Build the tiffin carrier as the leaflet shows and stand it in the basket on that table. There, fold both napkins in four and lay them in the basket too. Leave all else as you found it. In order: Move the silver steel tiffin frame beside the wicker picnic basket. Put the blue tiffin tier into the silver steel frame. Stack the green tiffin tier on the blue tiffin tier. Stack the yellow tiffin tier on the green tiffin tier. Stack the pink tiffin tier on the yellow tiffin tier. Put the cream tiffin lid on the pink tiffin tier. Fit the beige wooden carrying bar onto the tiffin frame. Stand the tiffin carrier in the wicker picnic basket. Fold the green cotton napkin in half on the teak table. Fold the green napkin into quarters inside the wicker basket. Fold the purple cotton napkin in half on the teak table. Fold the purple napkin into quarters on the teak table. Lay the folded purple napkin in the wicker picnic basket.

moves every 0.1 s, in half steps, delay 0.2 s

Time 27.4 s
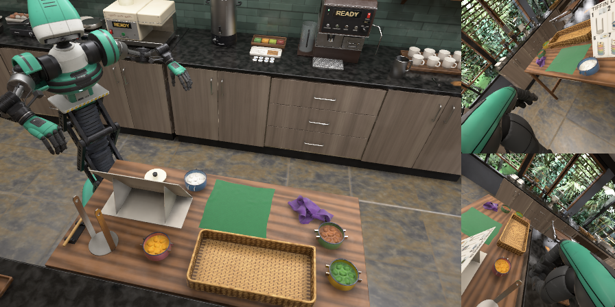C544 R347704470521597492591478464000t514543621i522550625m503550625r488551622l472554609e266707533 L428751655513598488427517566096t515512623i521394624m504394625r487393622l472396602e360745739

R494584484500508500500t500479502i501519502m501514500r500515500l501517500
R494596481500510500500i499516500m501513499
R494600481500510500500i499506499m500509500r500506500l501507499
R492602483500510500500
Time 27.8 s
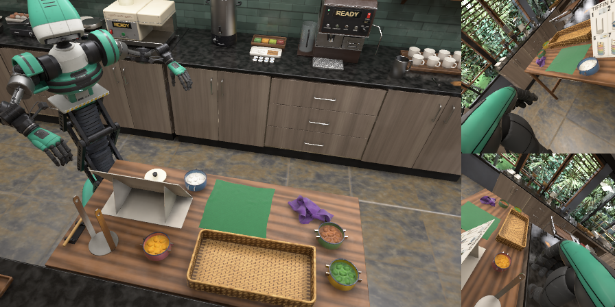C544 R346720467520597491588478459030t514523623i523570628m504566625r488568622l472571610e262716533 L428751655513598488427517566096t515512623i521394624m504394625r487393622l472396602e360745739

R492602483500510500500t501500501
R494598481500510500500t501501501i499499499
R495594482500508500500
R496580485500508500500
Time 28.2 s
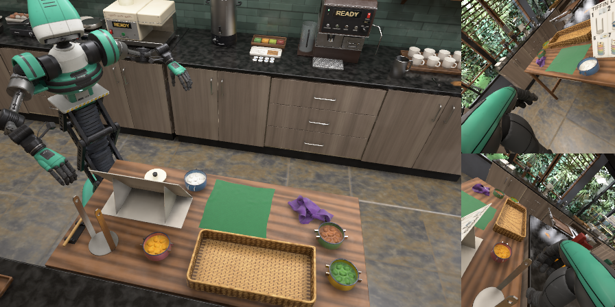C544 R345741463520597489585478453035t515522624i521572626m503571626r487572622l472574609e258726534 L428751655513598488427517566096t515512623i521394624m504394625r487393622l472396602e360745739

R497560491
R498534496498504499500
R498514499
R498502499
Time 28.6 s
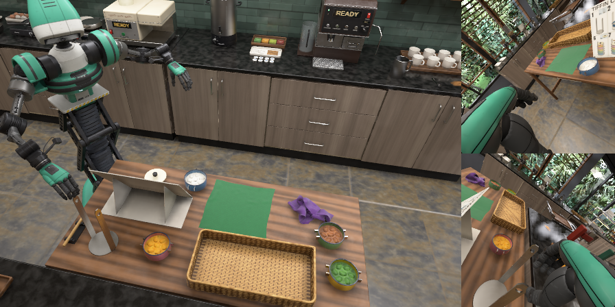C544 R344754461520597489583477450034t515522624i521571626m503571626r487572622l472574609e257731536 L428751655513598488427517566096t515512623i521394624m504394625r487393622l472396602e360745739

hold
hold
R500510500
R500526500e496502499
R500538500
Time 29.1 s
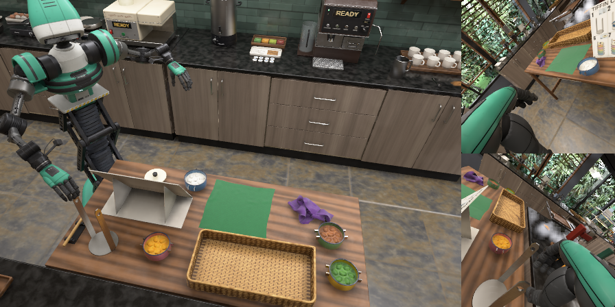C544 R344755460520597488583477449034t515522624i521571626m503571626r487572622l472574609e256732536 L428751655513598488427517566096t515512623i521394624m504394625r487393622l472396602e360745739

R500542500
R500544500
R500544500
R500540500
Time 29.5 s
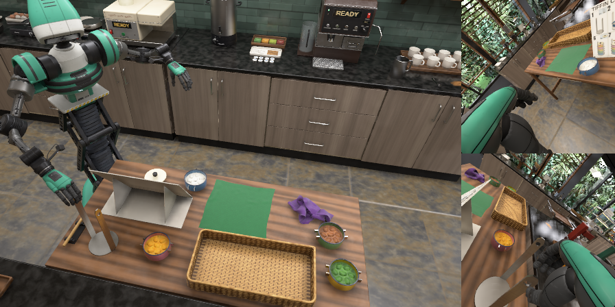C544 R344764460520597488583477449034t515522624i521571626m503571626r487572622l472574609e256734537 L428751655513598488427517566096t515512623i521394624m504394625r487393622l472396602e360745739

R500538500
R500526500
R500512500
hold
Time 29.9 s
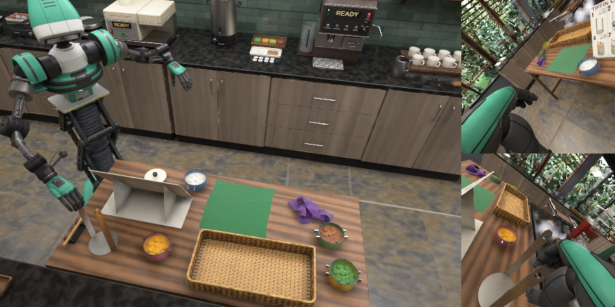C544 R344772460520597488583477449034t515522624i521571626m503571626r487572622l472574609e257736538 L428751655513598488427517566096t515512623i521394624m504394625r487393622l472396602e360745739

hold
Ri500499500m501499500r500499500l500499500
Rt500504500i500494500m501494500r500494500l500495500
hold
Rt500504500i500494500m500494500r500494500l500495500
Rt500504500i500494500m500494500r500494500l501495500
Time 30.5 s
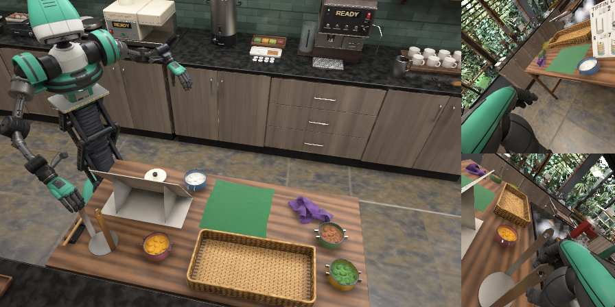C544 R344772460520597488583477449029t515524624i521568626m504568626r487568622l472571609e257737538 L428751655513598488427517566096t515512623i521394624m504394625r487393622l472396602e360745739

Ri500494500m500494500r500494500l501495500
Rt500504501i500494500m500494500r500494500l500495500
Rt500504500i500494499m500494499r500494500l500495500
Rt500505500i500494500m500494500r500494500l500495500
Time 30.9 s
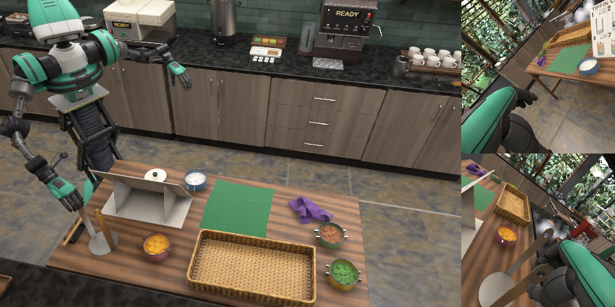C544 R344772460520597488583477449017t515528624i521560626m504561626r487561622l473565609e257737538 L428751655513598488427517566096t515512623i521394624m504394625r487393622l472396602e360745739

Rt500506500i500495500m500495500r500494500l500495500
Rt500505500i500495500m500495500r500494499l500495500
Rt500505500i500496500m500496500l500495500
Rt500503499i500498499m500499499r500496500l500493500
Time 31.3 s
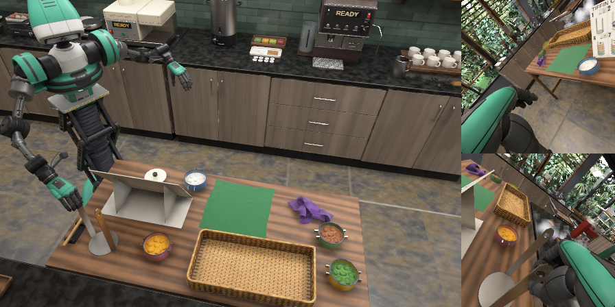C544 R344772460520597488583477449005t515534625i521554626m504554626r487554622l472559609e257737538 L428751655513598488427517566096t515512623i521394624m504394625r487393622l472396602e360745739

Rt501515495i500493497m500497498r500496500l500493500
Rt503529486i499485492m500493495
Rt506540477i498480488m500490494
Rt506539478
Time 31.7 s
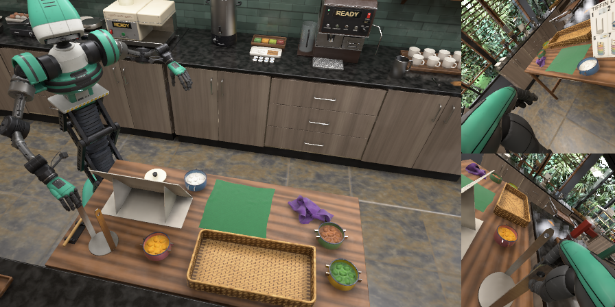C544 R344772460520597488583477449000t515536625i521550626m504551625r487548622l472551610e257737538 L428751655513598488427517566096t515512623i521394624m504394625r487393622l472396602e360745739

Rt505537480i496478489m502487494l500499500
Rt505535481i497476488m503487493
Rt504531484i497478489m502487493
R500496500t503529485
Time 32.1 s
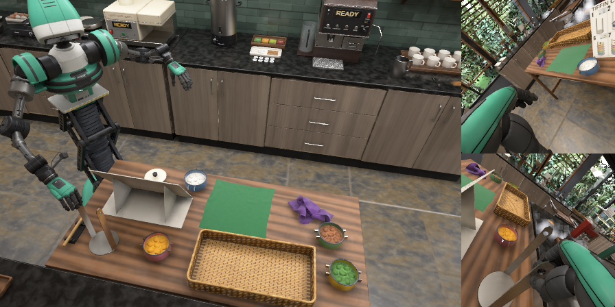C544 R344772460520597488583477449000t516541623i522552626m506553626r487547621l472549609e257737538 L428751655513598488427517566096t515512623i521394624m504394625r487393622l472396602e360745739

Rt504530484
Rt504532483m496486492
hold
Rt505533483i497478489
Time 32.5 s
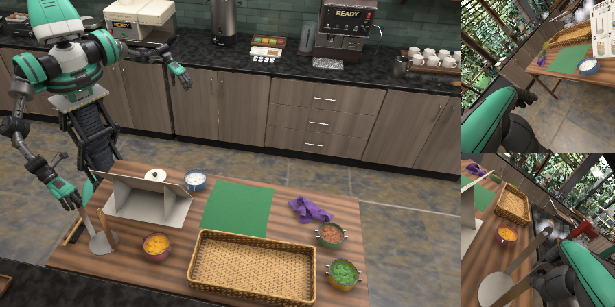C544 R344772460520597488583477449000t515540623i521552626m509553625r487547621l472549609e257737538 L428751655513598488427517566096t515512623i521394624m504394625r487393622l472396602e360745739

R502490501t507534482i498477488
R502472501t507534481
R499450502t506534481
R497434501
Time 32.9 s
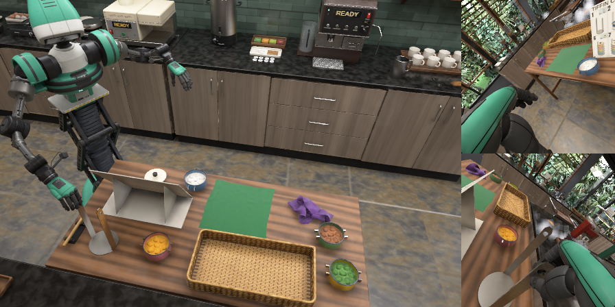C544 R344771460520597488583477449000t515540623i521552626m502553625r487547621l472549609e257736538 L428751655513598488427517566096t515512623i521394624m504394625r487393622l472396602e360745739

R500430500
R500436500
R501448503
R501468503t505534481i498476487m504485491
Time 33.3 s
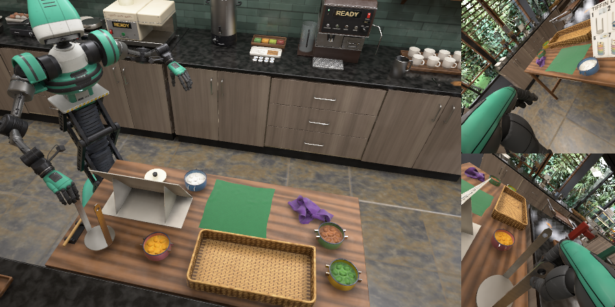C544 R344759460519597488583478449000t515540623i520552626m502552625r487547621l472549609e257732536 L428751655513598488427517566096t515512623i521394624m504394625r487393622l472396602e360745739

hold
hold
R500492500
R500470500
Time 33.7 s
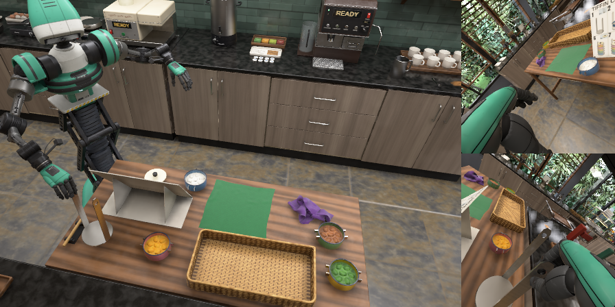C544 R344754460519597488583478449000t515540623i521552626m502552625r487547621l472549609e257731536 L428751655513598489427517566096t515512623i521394624m504394625r487393622l472396602e360745739

R499444502
R499420502
R501408503498498499500m504484490
R501404503
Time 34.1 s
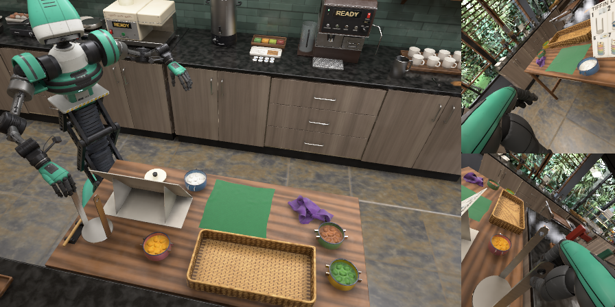C544 R344747460519597488583478449000t515540623i522551625m502552625r487547621l472549609e258727535 L428751655513599489427517566096t515512623i521394624m504394625r487393622l472396602e360745739

R501404503
R499404502
R502404501
R502404501
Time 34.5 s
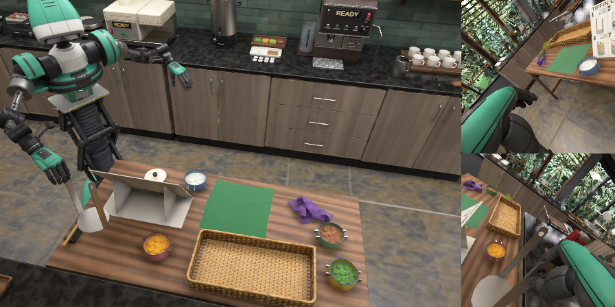C544 R344728460519597488584478450000t515540623i522551625m503553625r487547621l472549609e262718533 L428751655513598489427517566096t515512623i521394624m504394625r487393622l472396602e360745739

R501404503
R501404503499500497500
R501408503
R501422503t504534482m503483489
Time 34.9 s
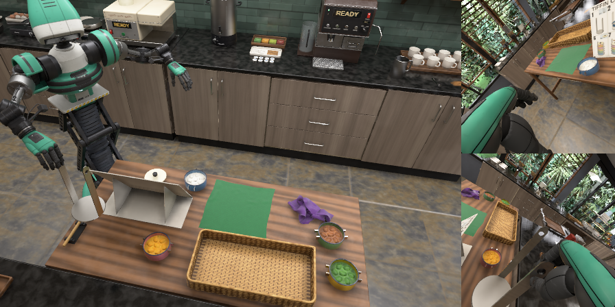C544 R344709460519597488583478450000t515540623i522551625m503553625r487547621l472549609e268706533 L428751655513598489427517566096t515512623i521394624m504394625r487393622l472396602e360745739

R499440502
R499466502
hold
hold
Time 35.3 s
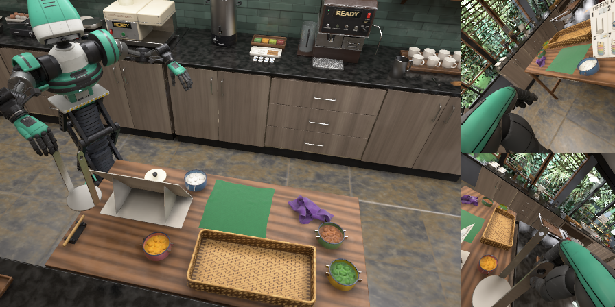C544 R344695460520597488583477449000t515540623i522551625m503552625r487547621l472549609e272696535 L428751655513598489427517566096t515512623i521394624m504394625r487393622l472396602e360745739

hold
Rm503482489
R501494506500498500500
R505494521500490500500
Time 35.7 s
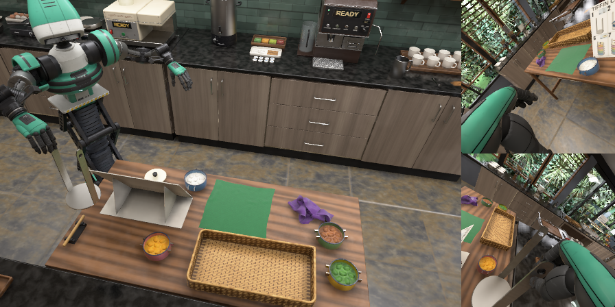C544 R344694460519597488583477449000t515540623i522551625m503552625r487547621l472549609e272696535 L428751655513599489427517566096t515512623i521394624m504394625r487393622l472396602e360745739

R513492538499482497500
R519494557499472497500
R524492572499464497500e495520494
R528492580501462498500t503533482m502482488e495514497
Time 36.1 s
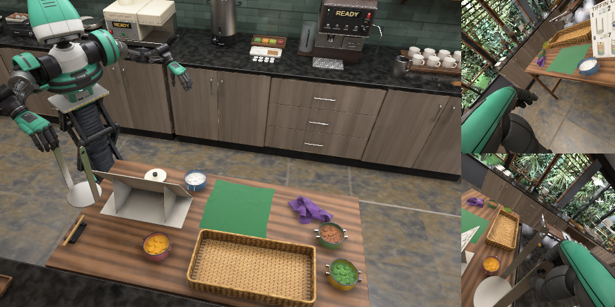C544 R346694466520597490587477457000t515540624i522551625m503552625r487547621l472549609e272698535 L428751655513598488427517566096t515512623i521394624m504394625r487393622l472396602e360745739

R527492581501460498500
R529492582501460498500
R530492581499460497500
R530494581501460498500
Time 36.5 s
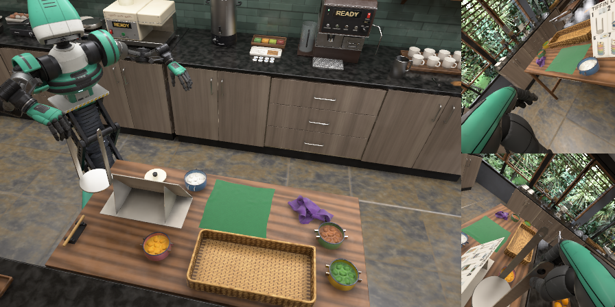C544 R352693482522597495596477482000t515540624i522551625m504553626r487547621l472549609e272702534 L428751655513599489427517566096t515512623i521394624m504394625r487393622l472396602e360745739

R530492581501460498500
R528492580501460498500
R526494576501464498500
R522494561501470498500
